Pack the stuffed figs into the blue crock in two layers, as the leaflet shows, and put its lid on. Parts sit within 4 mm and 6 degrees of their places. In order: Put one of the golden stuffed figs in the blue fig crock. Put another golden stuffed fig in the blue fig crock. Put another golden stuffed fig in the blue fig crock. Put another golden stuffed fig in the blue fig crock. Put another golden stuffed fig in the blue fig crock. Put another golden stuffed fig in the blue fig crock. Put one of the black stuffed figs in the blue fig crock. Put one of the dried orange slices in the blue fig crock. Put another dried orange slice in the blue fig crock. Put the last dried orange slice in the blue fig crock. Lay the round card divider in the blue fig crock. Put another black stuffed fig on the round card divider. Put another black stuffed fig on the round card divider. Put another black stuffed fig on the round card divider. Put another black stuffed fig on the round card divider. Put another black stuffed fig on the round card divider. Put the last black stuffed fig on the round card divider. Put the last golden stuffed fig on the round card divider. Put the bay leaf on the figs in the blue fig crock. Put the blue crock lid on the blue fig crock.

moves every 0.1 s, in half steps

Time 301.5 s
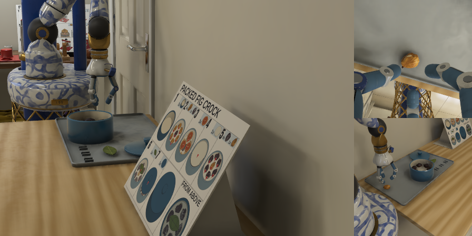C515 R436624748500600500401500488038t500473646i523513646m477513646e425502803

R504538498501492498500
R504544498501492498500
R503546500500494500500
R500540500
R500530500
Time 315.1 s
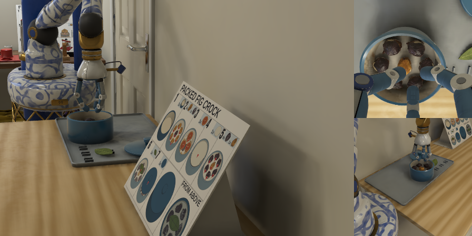C515 R439615689501600499473500404023t500480646i517510646m483510646e427517762

Rt500501500i499499500m501500500
Rt500502500i497498499m503498499
R504500491500498500500t500502501i499499501m501499501
R512500467498492499500t500504501i497498501m503498501
R523502442498486499500t500504501i497499501
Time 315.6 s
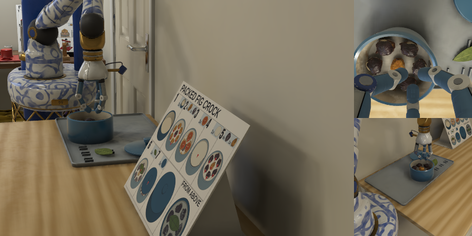C515 R440615686501600499476499403017t500483647i514508647m486508646e427519759

R531502421497482498500t500505500i496498500m504498500
R535504409496480499500t500506500i495497500m505497500
R538504401494478498500t500506500i495497500m505497500
R536510407495480496500t500506500i495497500m505497500
R530524420495484496500t500506500i495497500m505497500
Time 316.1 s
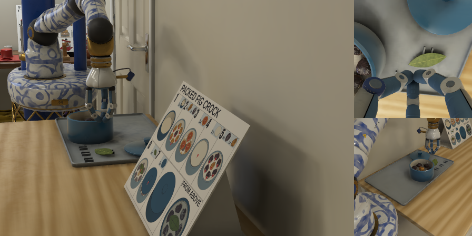C515 R450617661501600497495497400001t500492647i508504647m492505647e425539741

R521540441497486498500t500503499i497498499m504498499
R514550468t500506497i494496496m506496496
R506544489t500506497i493496496m506496496
R501524498m506496497
hold
